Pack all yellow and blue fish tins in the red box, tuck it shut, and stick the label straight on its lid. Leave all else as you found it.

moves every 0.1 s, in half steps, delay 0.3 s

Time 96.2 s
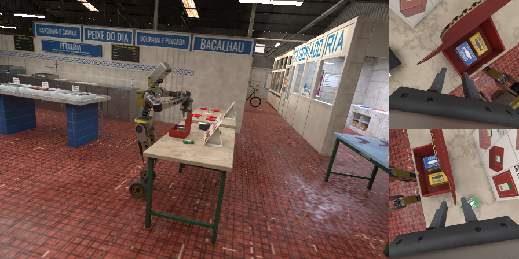C515 R491617783507593537598500481034e427588729 L490621862503597477412492453033e465583940

L555500513489552492500e505502493
L558510506489552492500e511506483
L557512503489546492500e516504475
L537508500493530495500e511502483
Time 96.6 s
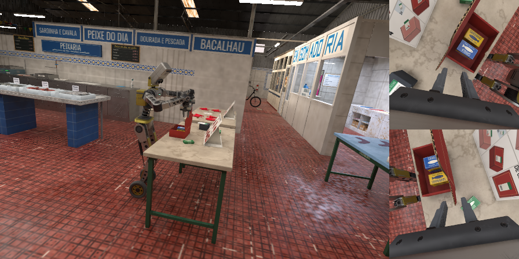C515 R491617784507593537598500481034e427588729 L498615868498595468400495491033e462582945

L518504499498514497500e506502490
hold
hold
hold
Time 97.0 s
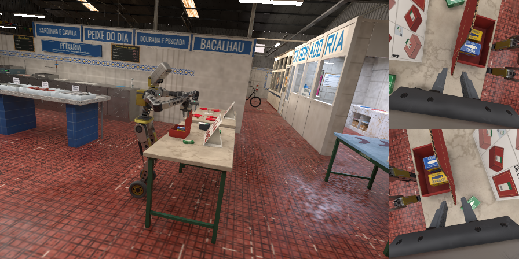C515 R491617783507593537598500481034e427588729 L508617869492593463402499520033e465583940

R503500501 L501500502
R505500502 L505500502 B498500500
R509500500 L508500502 B496500499
R511500499 L511500499 B494500498
R515500498 L514500497 B493500498
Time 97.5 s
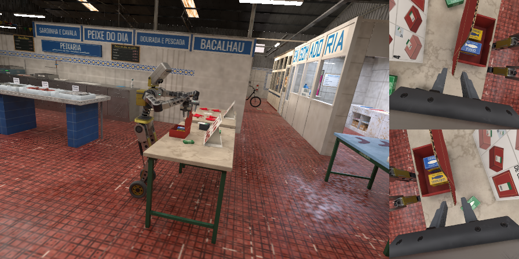C515 R491617784507593537598500481034e427588729 L508617869492593464402500520033e465583940

R521500500 L518500499 B491500498
R525500500 L522500502 B489500498
R526500502500498500500 L524500503 B487500497
R528500501 L526500502499498498500 B486500497
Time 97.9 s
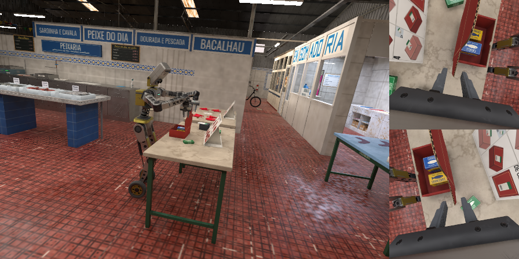C515 R491617783508593537598500480034e427588730 L508617868492593464402500521033e464583939

R532500500 L529500502 B486500496
R533500502 L530500501500498500500 B485500496
R535500501500498500500 L530500501 B484500496
R535500501 L530500504 B484500496
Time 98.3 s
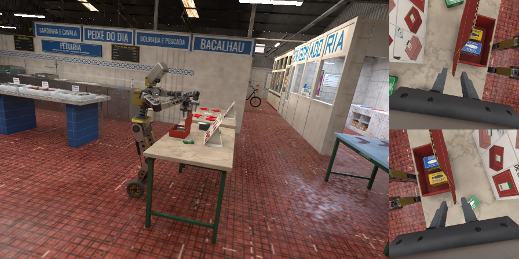C515 R491617783507593537598500480034e424588734 L508617868492593463402500521033e460582935

R536498503e528488521 L531498506500498500500 B484500496
R536500503499498498500 L531500503 B484500496
R536500503 L531500503500498500500 B484500497
R534502504 L529500502 B485500497
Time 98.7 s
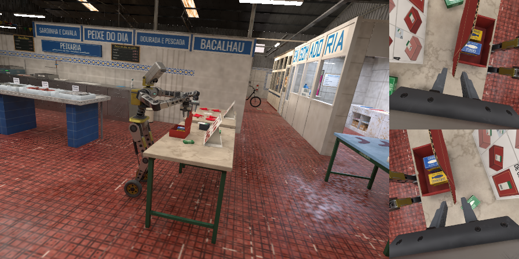C515 R491617783507593537598501480034e422587739 L508617868492593463402500521033e456581930

R531500503500498500500 L528500505499498498500 B486500497
R529500502 L525500504 B487500496
R526500502 L523500504502498499500 B488500497
R523500504 L519500501 B490500498
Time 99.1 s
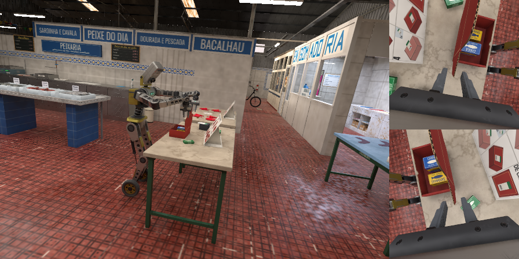C515 R491617783508593537598500480034e420586743 L508617868491593463402499521033e453580926

R520500503 L517500502500498500500 B491500498
R517500502 L514502504 B493500498
R513500502500498500500 L509500504 B495500499
R508500502 L506500503 B497500499
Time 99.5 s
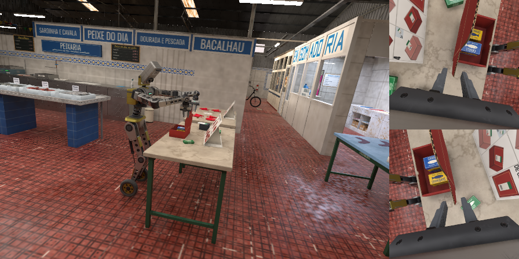C515 R491617783507593537598500480034e419584748 L508617868492593464402500521033e450579921

hold
R501500502 L501500502
R501500502
L501500502500498500500
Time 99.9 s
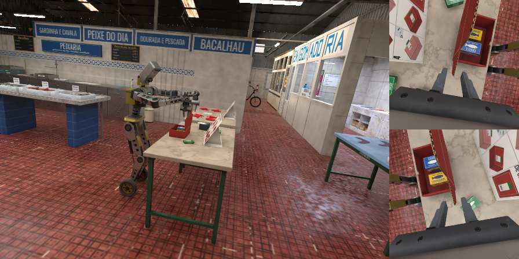C515 R491617783507593537598500481034e418583750 L508617869492593463402500521033e448578919

L500500500
hold
hold
R499506503 L499506498
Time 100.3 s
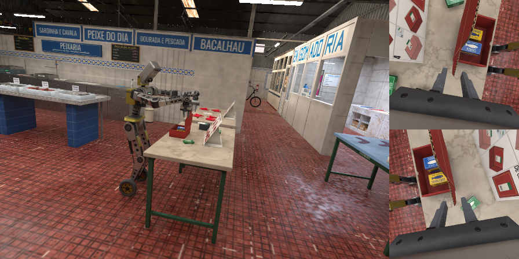C515 R491617784507593537598500481034e418583751 L508617869492593463402500520033e448578920

R497530511 L492530490
R497558520 L488558482
R501574527 L488574475
R504570528 L492570473
R503544519 L497544481
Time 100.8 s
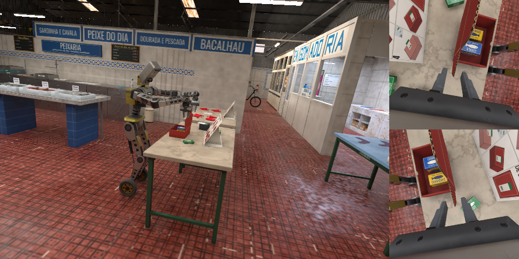C515 R491621785507593537598500481034e418587751 L507621867492593463402500520033e448582920

hold
R500500500
R499498498499500498496 L498498501500498500496
hold
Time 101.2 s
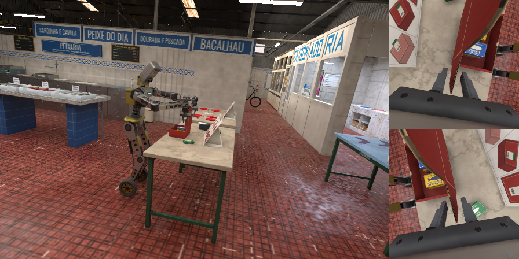C515 R491633790507593537598500481034e418592752 L506633863492593463402500520033e448587919

R500500500500500500496 L500500500
L500500500500500500496
R501500502500500500496
L500500500500500500496
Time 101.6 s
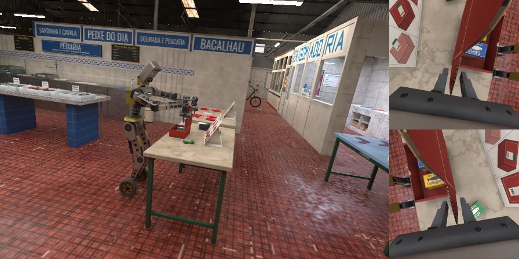C515 R491633789508593537598499481030e417592752 L506633863493593463402500519029e448587919

R500500500500500500496
L500500500500500500496
R500500500500500500496
L500500500500500500496
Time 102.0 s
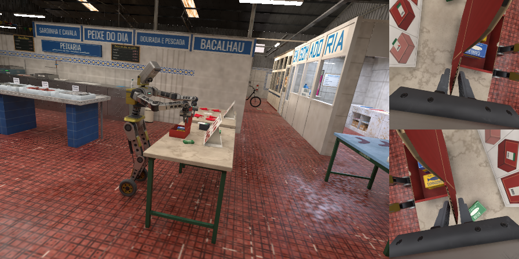C515 R491633790508593537598500481022e418592752 L506633863493593463402500519021e448587919

R500500500500500500497
L500500500500500500497
R500500500500500500497
L500500500500500500497
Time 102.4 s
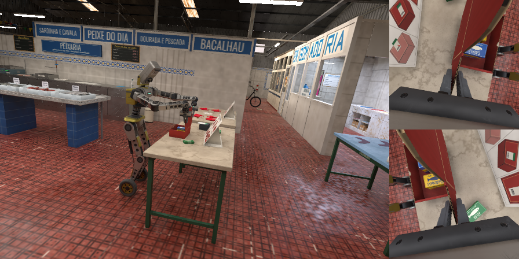C515 R491633790508593537598500481011e418592752 L506633863493593463402500519013e448587919

R500500500500500500497
L500500500500500500497
hold
hold
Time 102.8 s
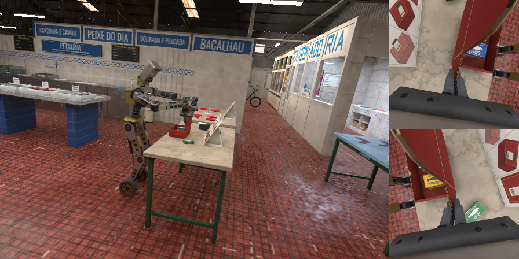C515 R491633790508593537598500481003e418592752 L506633863493593463402500519003e448587919

L500500500500500500506
R500500500500500500506
hold
hold
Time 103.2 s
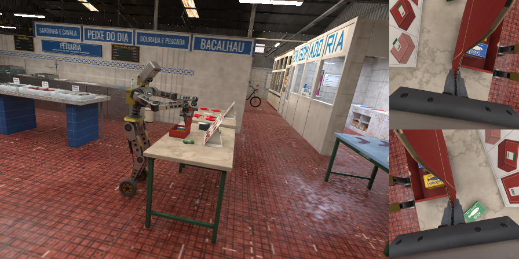C515 R491633790508593537598500481002e418592752 L506633863493593463402500519002e448587919

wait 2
R496500500500516500500 L496500500500484500500
R490500503500534500500 L491500500500468500500
R489500504500540500500 L487500501500462500500
R490500506500538500500 L488500500500462500500e490504535
R491500505501538502500 L488500500499462503500e491498530
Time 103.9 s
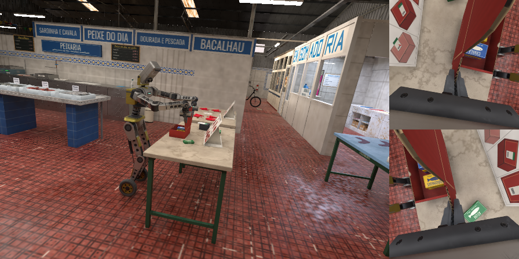C515 R491633790510593536596500473003e415593750 L505633863496593463401500511003e446588923

R491500505501540502500 L487500498499460503500
R490500508501540502500 L489500497501460502500
R490500508500540500500e488498486 L489500497500462500500
R493500508500540500500 L489500497500462500500
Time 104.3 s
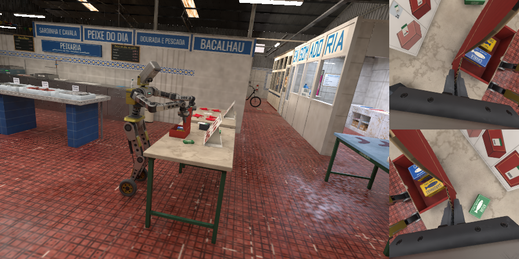C515 R489633791519593532586499450003e412594746 L503633863505593463401500487003e445589929

R493500508501540502500 L488500495501460502500
R493500508499540503500 L490500494501460502500
R493500508498540501500 L490500494501462502500
R494500510500538500500 L492500493501462502500
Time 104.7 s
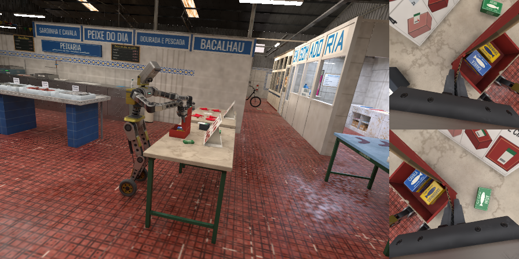C515 R487633792528592526568499427003e409594743 L501633862516593466409501459003e443589933

R496500509501538502500 L492500493501460502500
R497500511501540502500 L491500491501460502500
R497500511500540500500 L491500491500462500500
R495500512499540498500 L491500491499462498500
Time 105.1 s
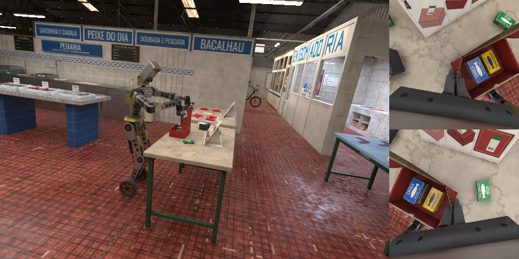C515 R485633794534592516544500410003e409595744 L499633861525593472425500434003e442590934

R492500511499538498500 L488502491498462497500e504498491
R491502512499538494500 L486502492497462495500e504498491
R491502512500538491500 L484504493496462493500
R489504513500536488500 L484504493494464490500
